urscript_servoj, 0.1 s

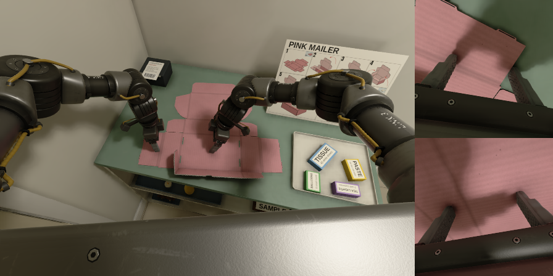R joints 66 15 -101 77 -51 -10 61, 513 -51 17, 3 31 -95, -99 10 0, 100. L joints 75 16 -117 73 -59 -2 64, 525 178 15, -5 0 -100, 100 9 -5, 85. Torso joints 830. Base. Camera 113 -4 728, 50 -3 -87, -6 -100 0
servoj([1.1513, 0.2691, -1.7590, 1.3366, -0.8870, -0.1767, 1.0692]) # right
rq_move(24) # right
servoj([1.3168, 0.2729, -2.0345, 1.2688, -1.0226, -0.0434, 1.1171]) # left
rq_move(58) # left
set_torso([0.830])
set_base([0.000, 0.000, 0.0000])

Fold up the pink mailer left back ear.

servoj([1.1311, 0.2566, -1.7714, 1.2960, -0.8636, -0.1755, 1.0447]) # right
rq_move(23) # right
servoj([1.3334, 0.2766, -2.0255, 1.2829, -1.0495, -0.0236, 1.1248]) # left
rq_move(60) # left
set_torso([0.828])
set_base([0.000, 0.000, 0.0004])
